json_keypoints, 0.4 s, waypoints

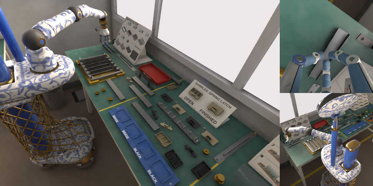R 598 369 40, 1 0 -100, 100 1 1, 12, tips 0 -14 147, 12 7 146, -12 7 147. Base. Camera 90 -990 677, 43 62 -66, 85 -53 6
{"arm": {"points": [597.5, 368.0, 159.8, 582.3, 368.5, 39.7, 614.6, 368.7, 39.9], "thumb": [0.0, -14.2, 146.7], "index": [12.0, 6.8, 146.1], "middle": [-12.5, 7.2, 146.7]}, "base": [0.0, 0.0, 0.000]}

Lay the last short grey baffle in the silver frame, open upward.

{"arm": {"points": [597.2, 368.1, 155.2, 582.1, 368.4, 35.1, 614.1, 368.7, 35.3], "thumb": [0.0, -14.5, 146.1], "index": [12.3, 6.9, 146.2], "middle": [-12.6, 7.2, 146.7]}}
